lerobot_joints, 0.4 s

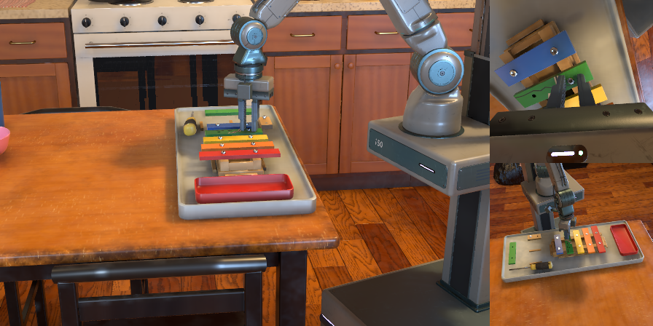R joints 26 27 17 107 -11 47 -52, 532 -99 81, 0 0 -100, -75 66 0, 18. Torso joints 405. Camera 1243 1421 630, -39 -85 -36, -91 42 -1
{"j1.pos": 25.6, "j2.pos": 27.3, "j3.pos": 17.3, "j4.pos": 107.4, "j5.pos": -10.7, "j6.pos": 46.7, "j7.pos": -51.8, "grip.pos": 16, "t1.pos": 404.6}

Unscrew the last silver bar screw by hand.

{"j1.pos": 16.1, "j2.pos": 26.4, "j3.pos": 5.2, "j4.pos": 107.5, "j5.pos": -3.4, "j6.pos": 45.9, "j7.pos": -1.4, "grip.pos": 16, "t1.pos": 405.6}
